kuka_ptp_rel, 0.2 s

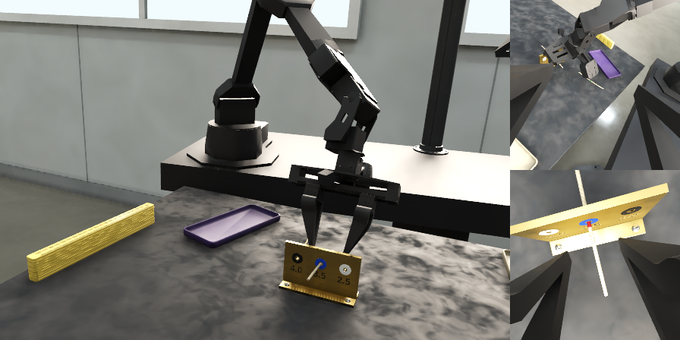R joints 40 29 93 149 -43 69, 498 -196 849, 45 -8 -89, -15 -99 2, 40. L joints 61 -10 116 43 7 137, 283 39 1107, 38 -85 -37, -91 -42 3, 66. Camera 1075 -161 1130, -93 -23 -29, -26 97 4

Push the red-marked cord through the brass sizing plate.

R: PTP_REL {A1 0.00, A2 0.00, A3 -0.02, A4 -0.05, A5 0.00, A6 0.00}
